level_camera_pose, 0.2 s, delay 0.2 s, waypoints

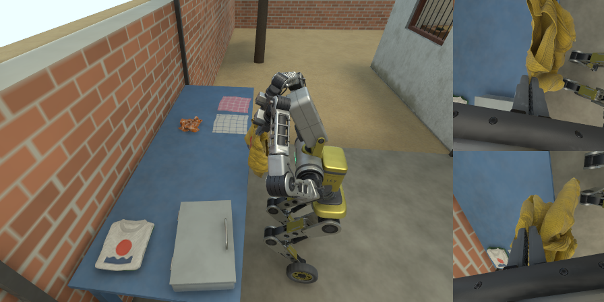R 153 626 989, -38 93 0, 92 38 -11, 4. L 136 605 841, -28 87 40, 93 35 -11, 2. Base. Camera 1013, -1 65 76, 100 1 0
R538657497462593500592538489004 L534651460472587540593535489002 B500500500

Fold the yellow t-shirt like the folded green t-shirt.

R540664498470595498595530489000 L536658461479590538596527489003
